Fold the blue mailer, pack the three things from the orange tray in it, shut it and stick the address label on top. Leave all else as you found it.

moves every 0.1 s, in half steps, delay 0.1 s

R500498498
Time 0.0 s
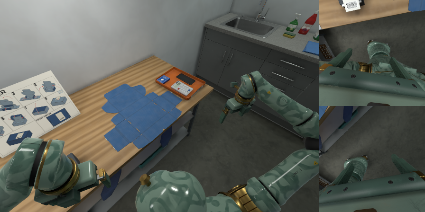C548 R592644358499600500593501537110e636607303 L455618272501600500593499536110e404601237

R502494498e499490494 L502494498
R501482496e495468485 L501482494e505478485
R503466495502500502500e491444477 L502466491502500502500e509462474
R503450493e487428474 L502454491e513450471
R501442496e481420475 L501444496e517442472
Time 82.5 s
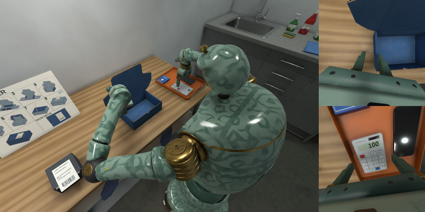C548 R548674463500600500565500576110e620631459 L453658379476591533582501557036e448640299

L498558531505468505494e519542533
L491574524503480504500e524554516
L486582519502494502488e529560500
R500500500 L489576508
L494556501500500500496
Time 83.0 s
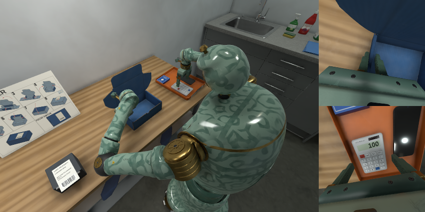C548 R548674463500600500565500576110e620631459 L451676386469590530570500572018e454653303

L500534498
L502518500500500500495
L500510500
L502510498
hold
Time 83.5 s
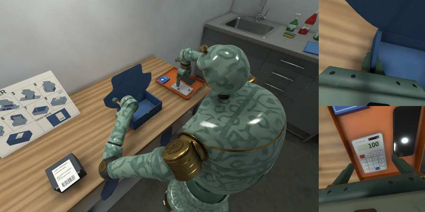C548 R548674463500600500565500576110e620631459 L450683386469590531569500572010e456656302

L500504498
hold
hold
L500510498
L500518498
L500524498
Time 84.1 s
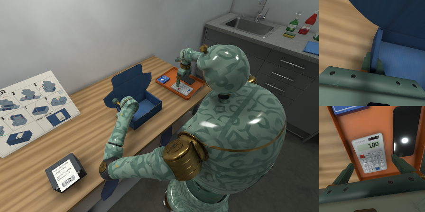C548 R548674463500600500565500576110e620631459 L451684386469590531569500572010e456656302

L500526498
L500530498
L500532498500502502500
R498500500 L500532498500502502500
hold
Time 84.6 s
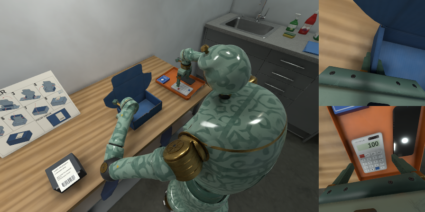C548 R548674463500600500565500576110e620631459 L451685386470591530569500572010e456657302

L498532500
L498530500
hold
hold
R498528498500498500500 L496508503503502505530
R499556496500496500500 L496482503503504505540
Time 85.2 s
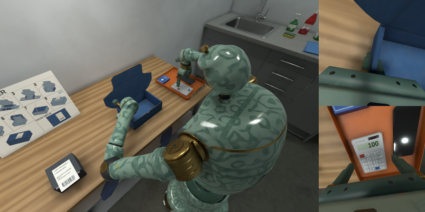C548 R548674463500600500565500576110e620632458 L451686386470591529569500572011e456657302

R501562496 L500448500503514504536
R502548498 L507418493500526502500
R502534498 L511406484498534500500
R502524498500500500473e501520494 L510410478496534499500
R500512500 L504418469495534497500
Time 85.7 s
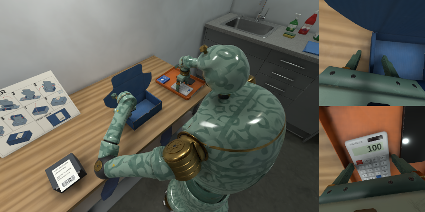C548 R548687462500600500563500577110e621638457 L452669384476591534582501557060e451646300

R502504500 L498424458495534495500
L489432443493536495500e487458454
L483438434493536495500e491464445
L479444427493534495500e494464438
R502502500 L478448423493534495500
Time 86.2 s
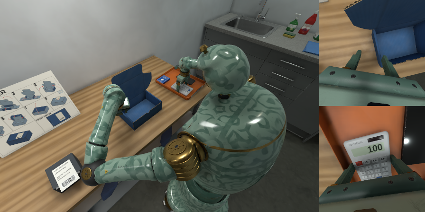C548 R548688462500600500563500577099e621639456 L450651371489593535596500529060e447635288

R502490500 L478450421495534497500
R502472500 L479452418495534497500
R500440500 L479456416493534495500
R500420498 L480460420493532495500
R500442498 L487474447495522497500
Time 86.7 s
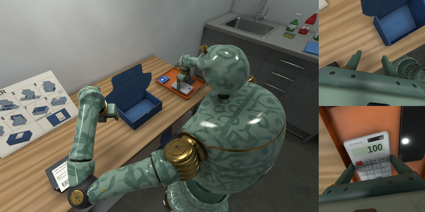C548 R548679462500600500563500577099e620633458 L445639350502595532600498500060e449626271

hold
R502498502
L502500500500500500500
hold
R500498498
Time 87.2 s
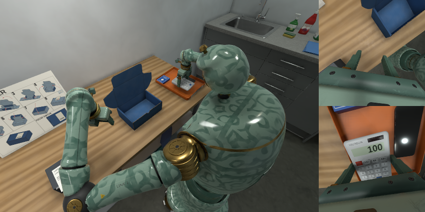C548 R548674462500600500563500577099e620632458 L444637346505595531600497493060e449625269

hold
L500500500
R490494492500492500500
R473484475500478500500
R460480463500466500500
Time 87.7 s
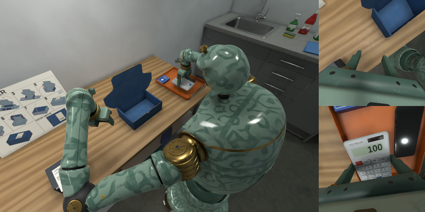C548 R547674461500600500560500580099e617632459 L444637346505595531600497493060e449625269

R455478460500462500500
R456478462500462500500
R455476460500462500500
R453476460500464500500
R453478460500464500500e443500499
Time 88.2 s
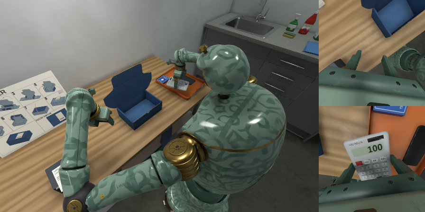C548 R535668451500600500530500595099e604630460 L444637346505595531600497493060e449625269

R455478460500462500500e442502495
R455478460500462502500
R451482457500462502500
R447490451500462500500
R443494448500464500500e434490487
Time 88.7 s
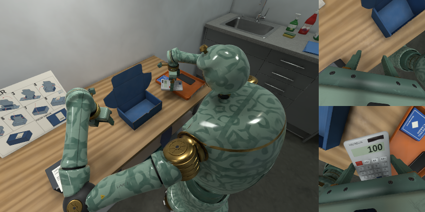C548 R523663440500600500496500600099e588630458 L444637346505595531600498493060e449625269

R442496444500464500500
R441496442500462502500
R441496442498462502500
R440496445498464502500e432496469
R440498445500464500500e432494465
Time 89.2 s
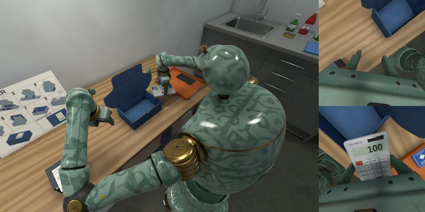C548 R507663425501600499463501593099e570628451 L444637346505595531600497493060e449625269

R435498442500462502500
R427502439500464502500
R418506439500466502500
R412510440500470502500e421520420
R422532448500476502500
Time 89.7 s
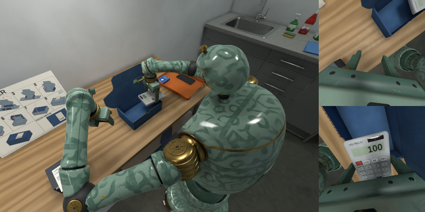C548 R488664410501600500435501576099e549630436 L444637346505595531600497493060e449625269

R442566465
R466588482501496504500
R486590493
R500572498
R502548502e509540486
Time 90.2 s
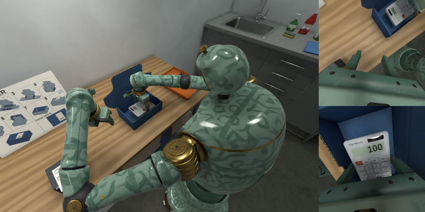C548 R477682403500600499428501570099e545644423 L444637346505595531600497493060e449625269

R502530502
R502520502500500500500
R500512502
hold
R502506500
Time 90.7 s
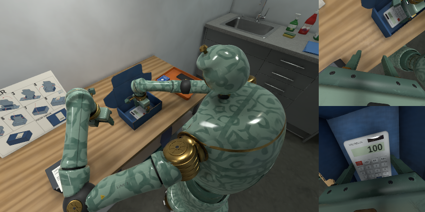C548 R477688403500600499429501570099e546648422 L444637346505595531600498493060e449625269

hold
hold
R500498500
hold
hold
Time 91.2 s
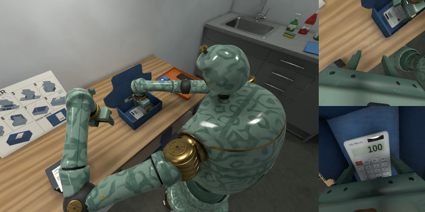C548 R477688403500600499428501570099e546648422 L444637346505595531600497493060e449625269

hold
R502500500500500500511
hold
hold
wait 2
R500484500
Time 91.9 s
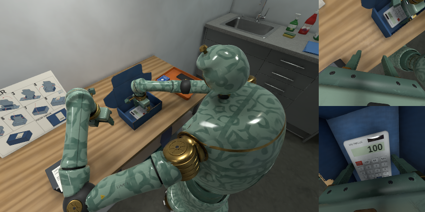C548 R477688403500600499429501570110e546648422 L444637346505595531600497493060e449625269

R502464500
R512438508502510500500
R527418521500524500500
R539408531500534500500
R548414537500536498472
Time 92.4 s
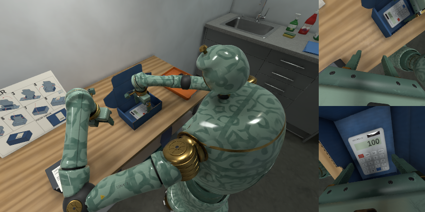C548 R481674406500600500436500577110e548636431 L444637346505595531600497493060e449625269

R562436543500536498500
R577462550498536498500e568466572
R589482558498536498500e581482569
R590492563498536498500e588486564
R587496566500536498500e591488555
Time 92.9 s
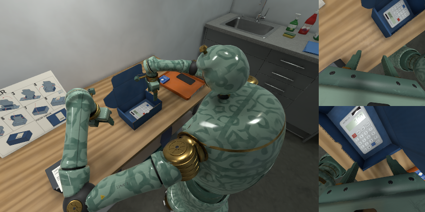C548 R499662419499600500464500593082e565627449 L444637346505595531600497493060e449625269

R584502571500536498500e591492547
R580504574500536498500e591494539
R580504574500536498500e592496532
R577506576500536498500e591500525
R572512581500536498500e587504517
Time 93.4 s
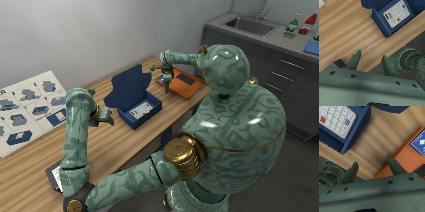C548 R519663438500600500496500600082e589626459 L444637346505595531600497493060e449625269

R566514585500536498500e582506510
R564516585500536500500
R564516587500536500500
R564516587500536500500
R562516585502536500500
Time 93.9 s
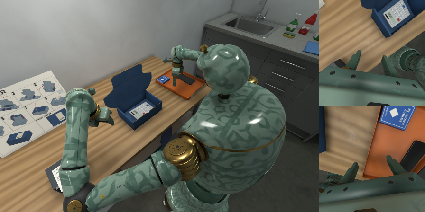C548 R536667460500600499528501596082e609628460 L444637346505595531600497493060e449625269

R562516583502536500500
R562516585500534500500
R564516587500534500500
R562514585502534500500
R562514583502534500500e524506495
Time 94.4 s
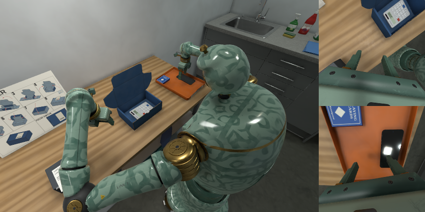C548 R552671483500600499557501582082e621627459 L444637346505595531600497493060e449625269

R545510560502526500500
R522506528
hold
hold
R499530494500500500460
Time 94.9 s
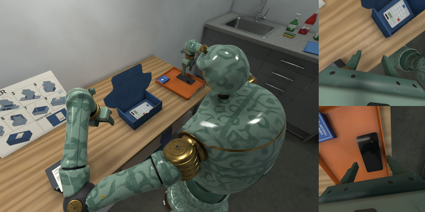C548 R560674493500600500568500573082e623628458 L444637346505595531600497493060e449625269

R500560490500500500460
R500560492500500500466
R502538498
R500524500
R500518498
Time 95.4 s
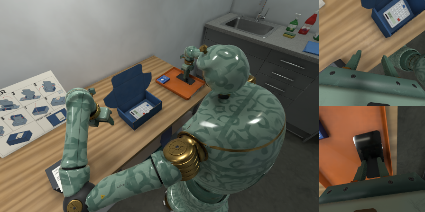C548 R560685492500600500568500573031e623633457 L444637346505595531600497493060e449625269

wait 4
R502500500
hold
hold
R502502500
R502504498
R494504491
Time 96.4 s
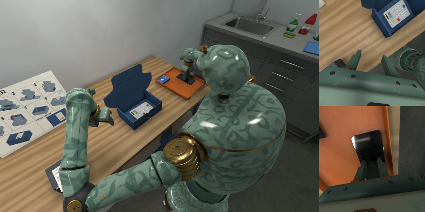C548 R559687492500600500568500573031e624633457 L444637346505595531600497493060e449625269

R489502484
R489492486
R494476493500500500540
R500442500500500500540
R502420502500500500540
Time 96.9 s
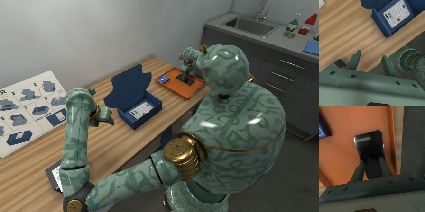C548 R558681490500600500568500573071e623631458 L444637346505595531600497493060e449625269

R502438502
hold
hold
hold
hold
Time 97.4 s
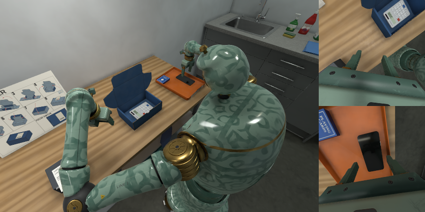C548 R558674490500600500568500573082e623628458 L444637346505595531600497493060e449625269

hold
R502528500
R504554499
R504560499
R502548502
R502536500
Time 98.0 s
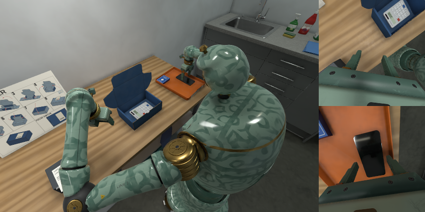C548 R558685490501600500568500573082e623633457 L444637346505595531600497493060e449625269

R500524500
R500512500
hold
hold
R502498498500502500475
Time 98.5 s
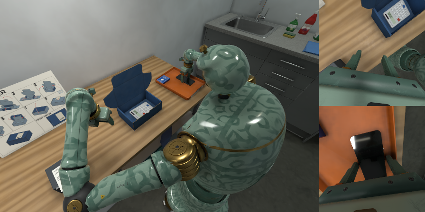C548 R558688490500600500568500573082e623634457 L444637346505595531600497493060e449625269

hold
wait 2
R500496500
R500484500
R500466500
R502438498
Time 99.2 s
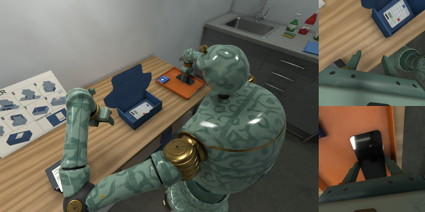C548 R558686490501600500569500573073e623633457 L444637346505595531600497493060e449625269

R502420498
R500440500
R500476500
hold
hold
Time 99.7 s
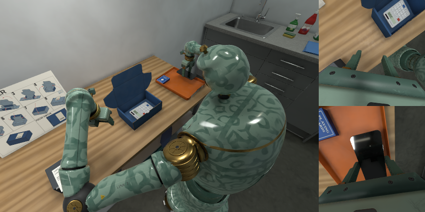C548 R558674490501600500569500573073e623628458 L444637346505595531600497493060e449625269

R482492471500484500500
R462486444500470500500
R452482432500462500500
R452482432500462500500
R454482432498462500500
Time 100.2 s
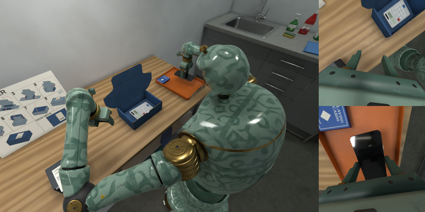C548 R551672479500600500552499585073e619628459 L444637346505595531600497493060e449625269

R454482434498464500500
R454484434500462500500
R452484434500462500500
R454484432500464500500e451504502
R454482434500464500500
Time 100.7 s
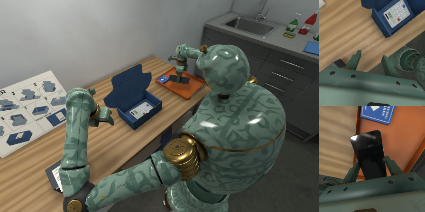C548 R539668462501600500520500598073e608628460 L444637346505595531600497493060e449625269

R454482434500462500500
R454484434498462500500
R452484432498462500500
R448484433500464500500
R439488431500464500500e422504487
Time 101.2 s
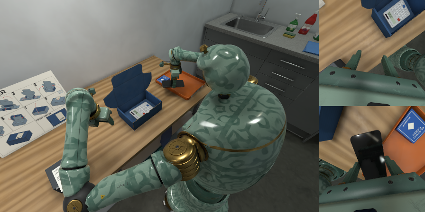C548 R526664445501600500486500599073e593627459 L444637346505595531600497493060e449625269

R430494428500464500500e414510479
R426496427500462500500e409508472
R424496428500462502500e409506463
R422496426500464502500e410508457
R420496426498464502500e410504451
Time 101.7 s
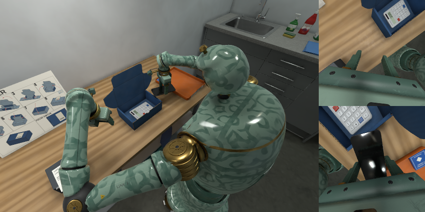C548 R508663426501600500454500589073e569629451 L444637346505595531600497493060e449625269

R418500429500466502500e416494448
R415502433500470502500
R412508438500476502500
R415518444500480502500
R432548459500486502500
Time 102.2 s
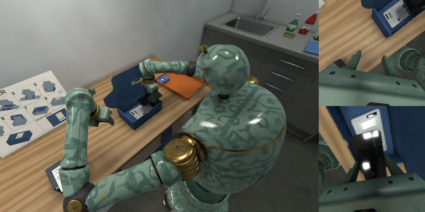C548 R486664408502600500432501573073e548629434 L444637346505595531600498493060e449625269

R454576475e474566442
R478572490
R493552497500500502500
R502534502
R502528502
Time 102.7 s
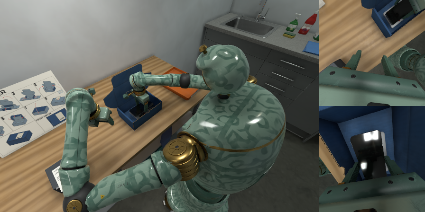C548 R477679403501600500428501570073e545641425 L444637346505595531600497493060e449625269

R502520502
R502516500
R502508500
R502504500500500500500
hold
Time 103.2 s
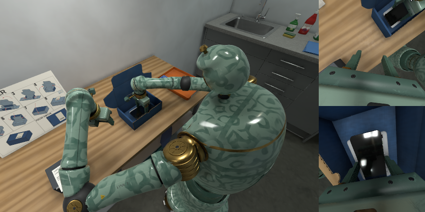C548 R477683403500600499429500570073e546643425 L444637346505595531600497493060e449625269

hold
R500498500500500500500
hold
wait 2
R502498500500500500513
hold
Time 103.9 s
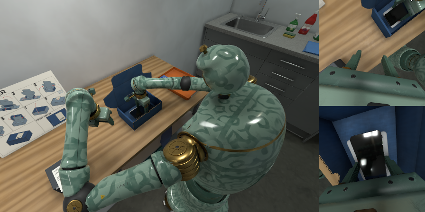C548 R477683403499600499428500570086e546643425 L444637346505595531600497493060e449625269

hold
R502482500502500498500
R502458500
R515432511
R534418528
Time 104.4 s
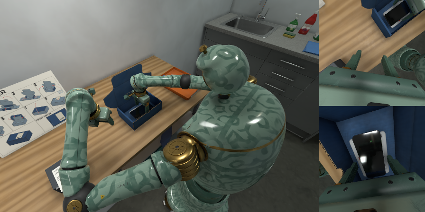C548 R478676404500600500428500570086e545638427 L444637346505595531600497493060e449625269

R556424544
R571440551500498498492
R584462554500498498500e570476572
R591476557e579488568
R590490563e586490564
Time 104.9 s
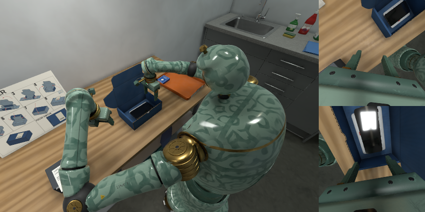C548 R496662417499600500428499569078e560629445 L444637346505595531600497493060e449625269

R587498568e591484557
R586502572
R582502575500498498500
R571508580
R555512589e569518517
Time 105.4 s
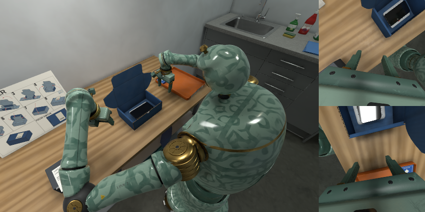C548 R517663436500600500427500568078e584628457 L444637346505595531600497493060e449625269

R528516596e542524506
R500518602e512526498
R484520605502498500500
R481522608
R481522608
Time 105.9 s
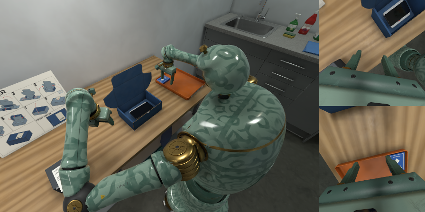C548 R517668463501600499426501568078e586634457 L444637346505595531600497493060e449625269

R481522608
R479520608502500502500
R480522604
R488516570
R496506529
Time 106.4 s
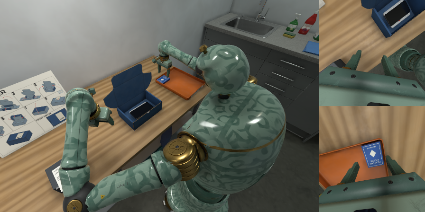C548 R513673487501600498426502568078e573634452 L444637346505595531600497493060e449625269

hold
hold
R502520489502498502460
R505540483502496502460
R504544487502496502460
